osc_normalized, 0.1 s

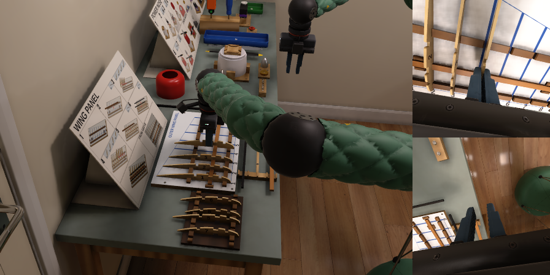R 658 -259 168, 0 1 -100, -98 -21 0, 21. L 850 57 39, 0 0 -100, 20 -98 0, 3. Camera 536 1076 878, 24 -75 -61, -95 -32 2

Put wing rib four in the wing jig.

[-0.002, -0.001, 0.001, 0.000, 0.000, 0.000, 0.62, 0.000, 0.001, 0.000, 0.000, 0.000, 0.000, 1.00]
